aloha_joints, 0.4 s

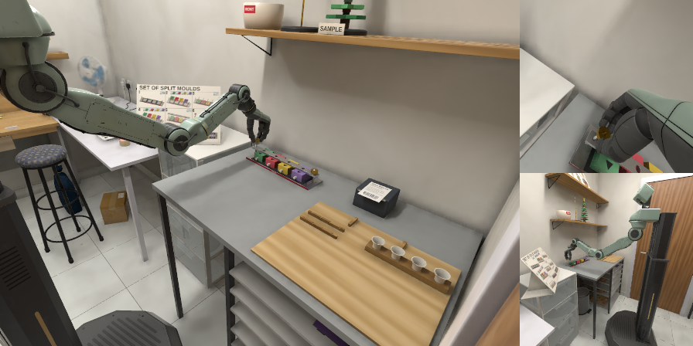R joints 12 50 65 -3 -79 5, 850 -156 98, -1 0 -100, 95 -30 -1, 20, tips 19 36 148, 31 75 149, 8 74 150, -13 52 68. Torso joints 594. Base. Camera -235 -773 594, 77 42 -48, 50 -87 3
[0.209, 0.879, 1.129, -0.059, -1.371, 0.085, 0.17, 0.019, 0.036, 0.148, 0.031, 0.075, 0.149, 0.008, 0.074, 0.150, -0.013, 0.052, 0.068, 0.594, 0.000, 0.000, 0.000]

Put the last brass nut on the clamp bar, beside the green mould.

[0.210, 0.873, 1.133, -0.058, -1.363, 0.089, 0.04, 0.021, 0.057, 0.142, 0.029, 0.065, 0.146, 0.007, 0.064, 0.145, -0.013, 0.052, 0.068, 0.594, 0.000, 0.000, 0.000]
